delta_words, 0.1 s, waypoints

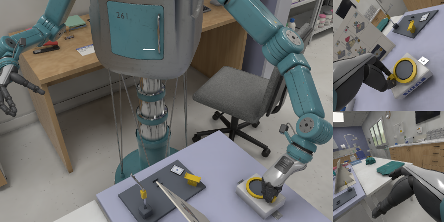R -439 569 764, 74 57 -37, -41 -6 -91, 96, tips 15 -12 123, 21 106 124, 4 106 125. L 283 722 515, 4 100 -8, 82 2 57, 4, tips 16 -32 124, 16 -58 126, 6 -44 65. Base. Camera 1594, -1 63 78, 100 1 0

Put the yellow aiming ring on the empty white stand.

R right 0 L down 2 near 1 tipright 1 close 2t500501500i500501500 B500500500
